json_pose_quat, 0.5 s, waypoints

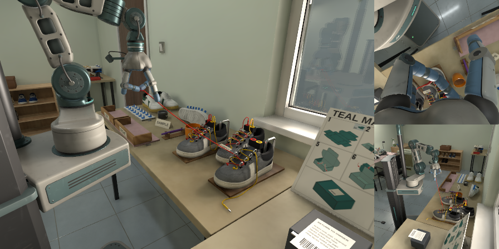R 329 36 273, 0 0 -100, 100 -5 0, 0, tips 0 -7 127, 97 0 156, 0 8 127, -97 0 156. Base. Camera -229 -583 456, 77 54 -35, 58 -82 0
{"arm": {"position": [0.329, 0.036, 0.273], "rotation": [0.001, -0.725, -0.689, 0.000], "gripper": 0.000, "thumb": [0.000, -0.007, 0.127], "index": [0.097, 0.000, 0.156], "middle": [0.000, 0.008, 0.127], "ring": [-0.097, 0.000, 0.156]}, "base": [0.000, 0.000, 0.000]}

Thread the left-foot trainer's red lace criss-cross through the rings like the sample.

{"arm": {"position": [0.342, -0.010, 0.268], "rotation": [0.001, -0.749, -0.662, 0.000], "thumb": [0.000, -0.004, 0.124], "index": [0.098, 0.000, 0.155], "middle": [0.000, 0.003, 0.122], "ring": [-0.098, 0.000, 0.156]}}
